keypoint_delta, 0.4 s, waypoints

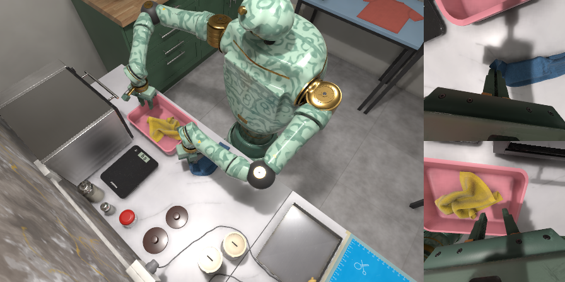R -304 890 699, -3 100 -1, -92 -2 39, 35. L -94 953 444, -8 100 -4, 95 9 31, 3. Base. Camera 1026, 0 87 49, 100 0 0

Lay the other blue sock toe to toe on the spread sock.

R500500500 L561497531469498484482494479 B500500500
